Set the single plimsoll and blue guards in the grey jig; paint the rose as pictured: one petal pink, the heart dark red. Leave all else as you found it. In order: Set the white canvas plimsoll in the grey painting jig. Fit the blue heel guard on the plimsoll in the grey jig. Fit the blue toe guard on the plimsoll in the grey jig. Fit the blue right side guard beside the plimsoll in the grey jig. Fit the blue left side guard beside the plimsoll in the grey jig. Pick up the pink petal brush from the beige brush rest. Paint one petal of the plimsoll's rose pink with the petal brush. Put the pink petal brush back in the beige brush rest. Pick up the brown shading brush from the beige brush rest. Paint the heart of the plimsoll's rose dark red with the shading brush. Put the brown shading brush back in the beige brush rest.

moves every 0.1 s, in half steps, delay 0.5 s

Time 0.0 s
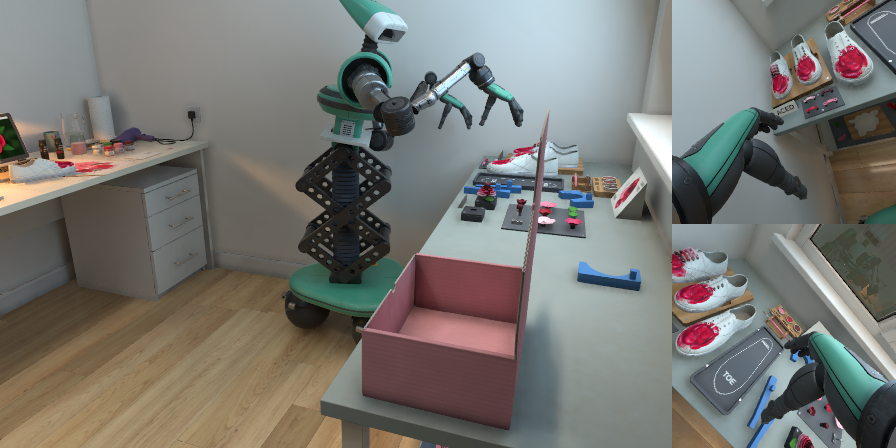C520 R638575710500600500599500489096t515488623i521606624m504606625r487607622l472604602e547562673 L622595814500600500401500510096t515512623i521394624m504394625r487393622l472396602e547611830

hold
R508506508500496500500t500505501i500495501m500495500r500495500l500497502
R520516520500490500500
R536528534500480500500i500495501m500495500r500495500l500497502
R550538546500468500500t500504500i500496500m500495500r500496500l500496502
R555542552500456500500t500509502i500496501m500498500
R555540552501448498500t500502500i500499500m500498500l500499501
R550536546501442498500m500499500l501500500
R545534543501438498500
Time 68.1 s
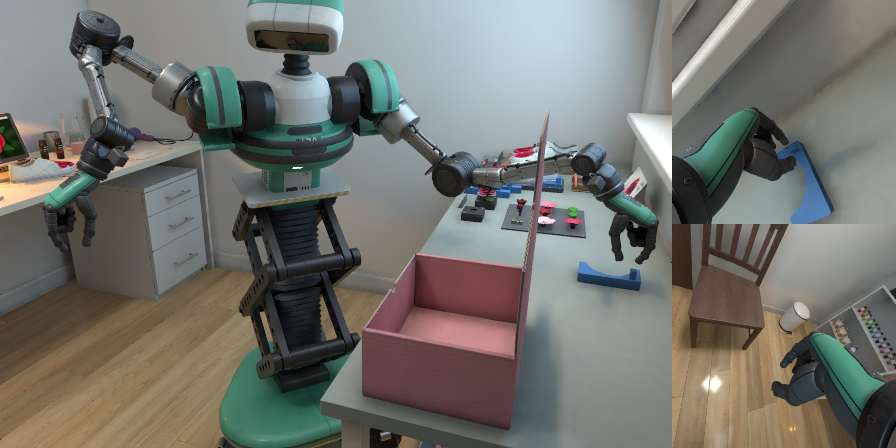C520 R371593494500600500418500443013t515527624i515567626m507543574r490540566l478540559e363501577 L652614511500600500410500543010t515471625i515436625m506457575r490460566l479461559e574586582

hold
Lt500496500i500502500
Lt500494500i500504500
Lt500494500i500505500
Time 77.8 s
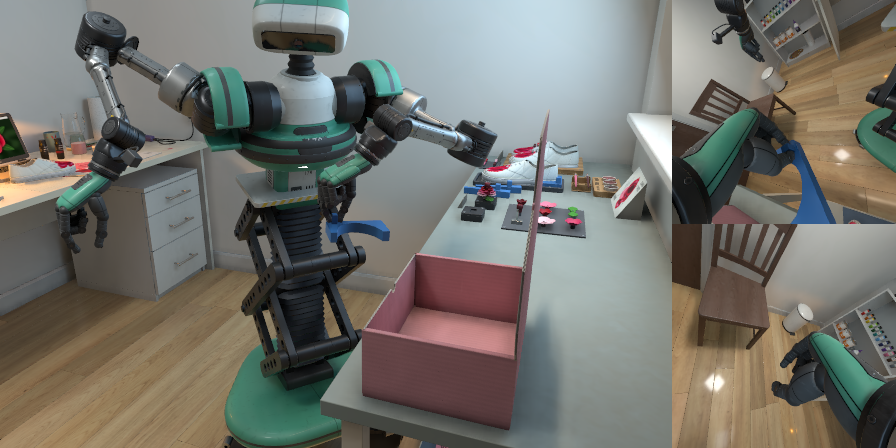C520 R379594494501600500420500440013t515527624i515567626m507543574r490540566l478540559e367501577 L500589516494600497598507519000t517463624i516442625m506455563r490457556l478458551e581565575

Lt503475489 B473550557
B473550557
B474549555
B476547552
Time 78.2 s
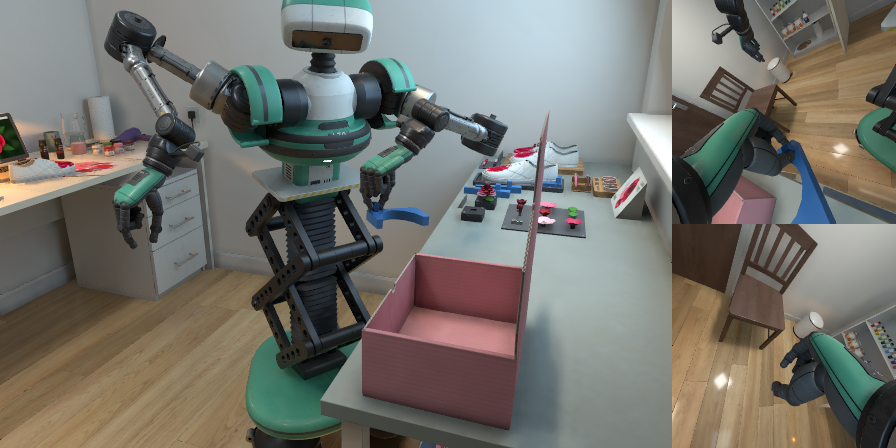C520 R407593498500600500429500430013t515527624i515567626m507543574r490540566l478540559e383501579 L524589535494600496595507531000t517463624i516442625m506455563r490457556l478458551e596565603

B478543548
L498500499501500498500 B481538543
B484533536
B487526529
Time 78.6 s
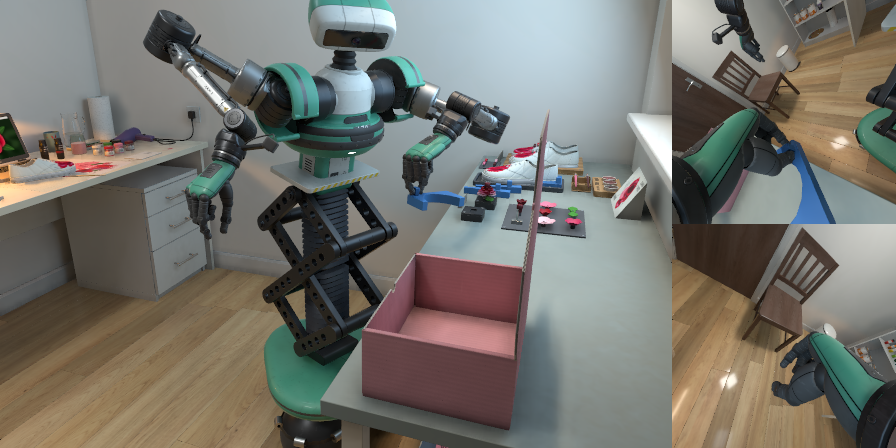C520 R440593509500600500441500419013t515527624i515567626m507543574r490540566l478540559e403501584 L549589565495600495588507546000t516463624i517442625m506455563r490457556l478458551e609565642

B490519521
B495511512
B499506506
B501508508
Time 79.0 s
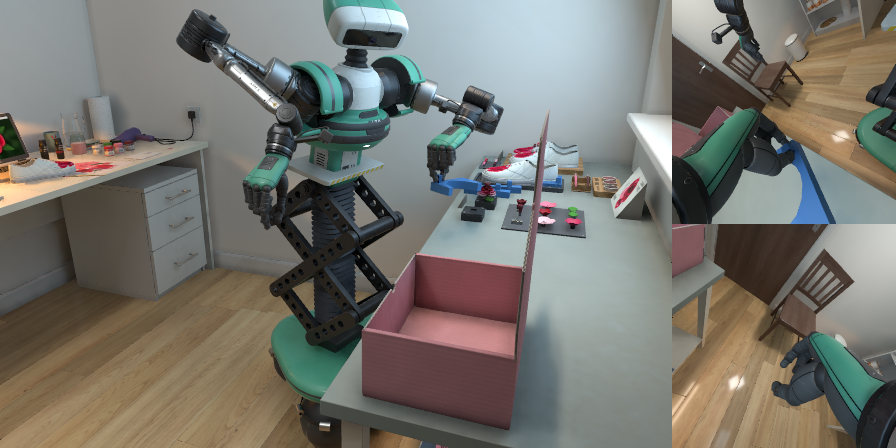C520 R467593522500600500453500412013t515527624i515567626m507543574r490540566l478540559e420501591 L567589592496600494581507558000t516463624i517442625m506455563r490457556l478458551e615565678

B502518518
B502531530
B502543541
B502552550
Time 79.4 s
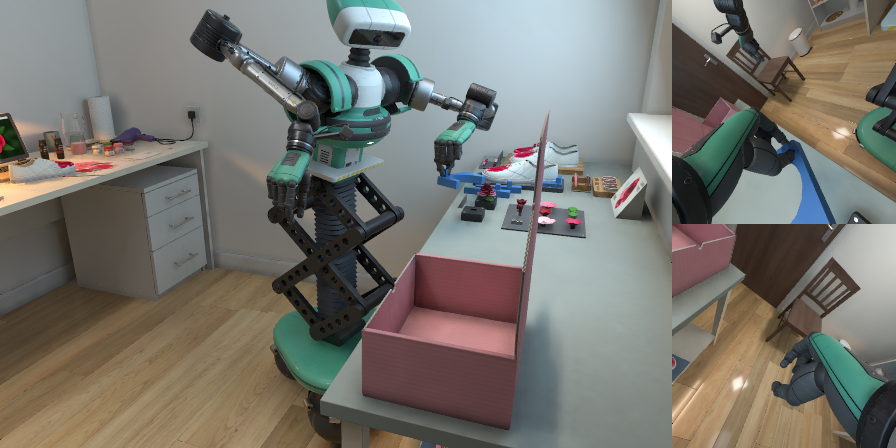C520 R476593528500600500458500409013t515527624i515567626m507543574r490540566l478540559e427501595 L572589604496600494578507562000t516463624i517442625m506455563r490457556l478458551e617565695

B503558556
B503562561
B502565564
B502567566
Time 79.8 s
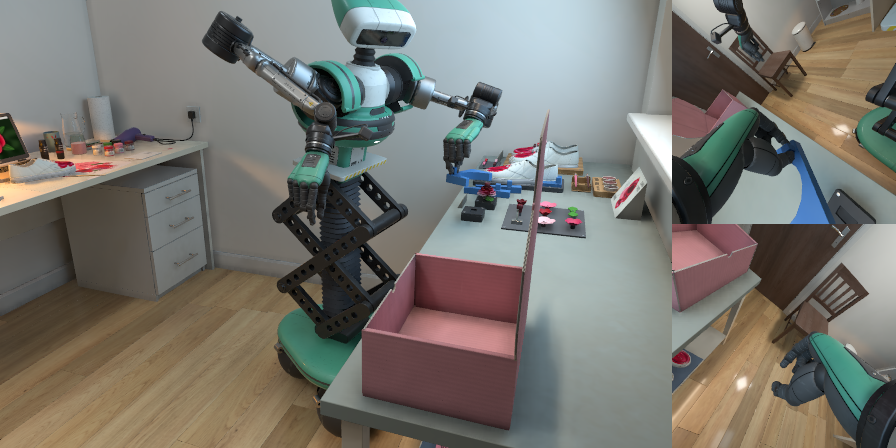C520 R491594532501600501464501407013t515527624i515567626m507543574r490540566l478540559e436501596 L582589613497600495574506567000t516463624i517442625m506455563r490457556l478458551e620565706

B502566565
B502562561
B502556555
B503549548
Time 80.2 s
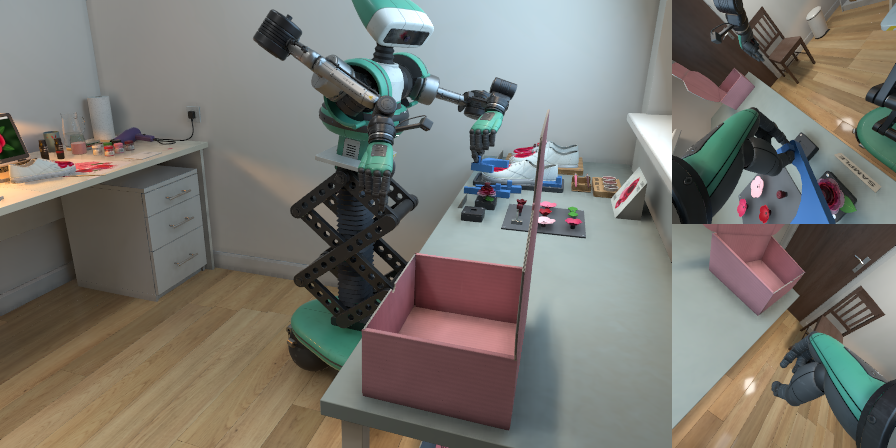C520 R531593552500600500480500402013t515527624i515567626m507543574r490540566l478540559e464501606 L607589648498600494561506579000t516463624i517442625m506455563r490457556l478458551e628565743

B503540540
B502530530
B501519518
B501508507
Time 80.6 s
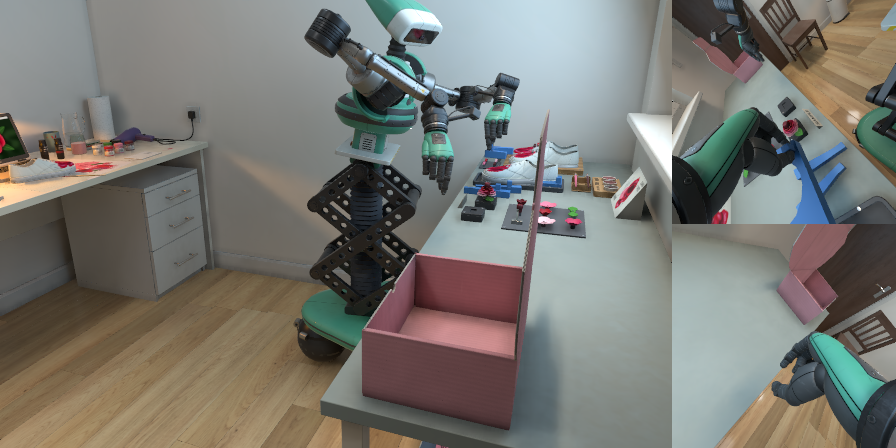C520 R569593582500600500498500400013t515527624i515567626m507543574r490540566l478540559e494501621 L627589690499600493546507589000t516463624i517442625m506455563r490457556l478458551e629565788

hold
hold
hold
hold
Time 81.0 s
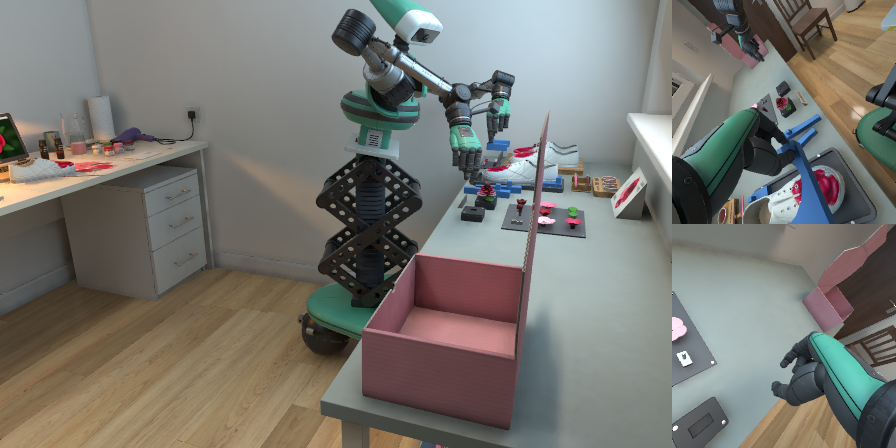C520 R589593602500600500509500400013t515527624i515567626m507543574r490540566l478540559e511501634 L634589716500600493536507593000t516463624i517442625m506455563r490457556l478458551e626565816

hold
hold
hold
L498502499
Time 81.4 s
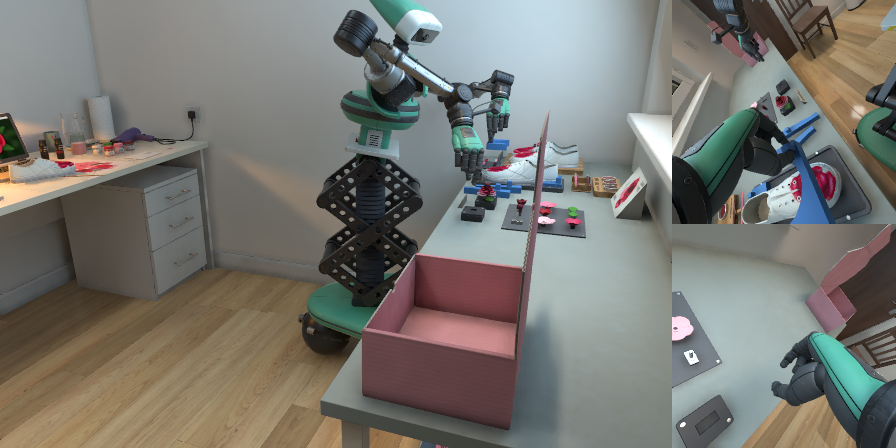C520 R589593602500600500509500400013t515527624i515567626m507543574r490540566l478540559e513501636 L634589716500600493536506593000t516463624i517442625m506455563r490457556l478458551e625565819

L488514505
L478528513
L464546517499502502500
L458558518499504502500
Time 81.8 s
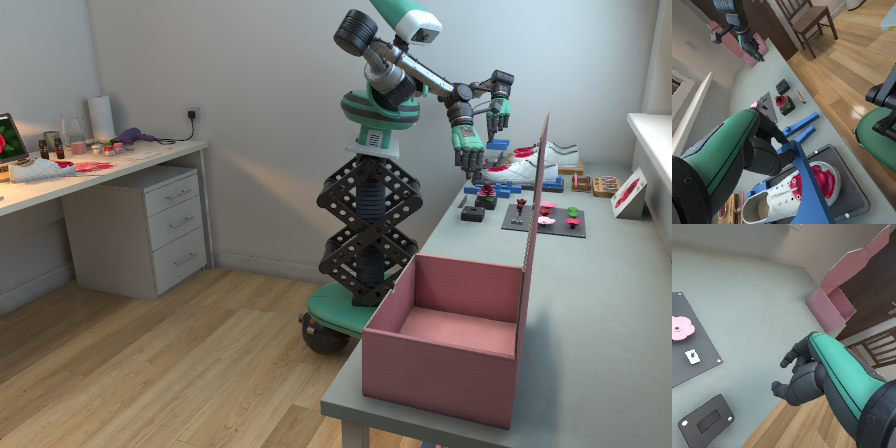C520 R589593603500600500509500400013t515527624i515567626m507543574r490540566l478540559e513501636 L634589717500600493536506593000t516463624i517442625m506455563r490457556l478458551e625565819

L467568506499504502500
L483570495
L494558490
L502540492
